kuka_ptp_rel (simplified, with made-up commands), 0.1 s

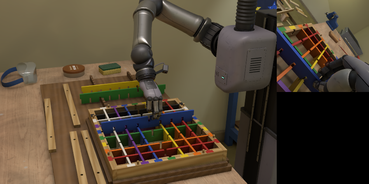R joints 121 24 57 109 -40 -27 -40, 406 106 95, 2 8 -100, -2 100 8, 1, tips 13 34 104, 19 47 105, 5 47 105, -8 29 53. Torso joints 759. Base. Camera 753 1100 636, -26 -88 -40, -96 28 0

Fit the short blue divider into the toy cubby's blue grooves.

PTP_REL {A1 -0.31, A2 -0.11, A3 -0.24, A4 0.00, A5 -0.16, A6 0.37, A7 -0.14}
GRIP(0.0)
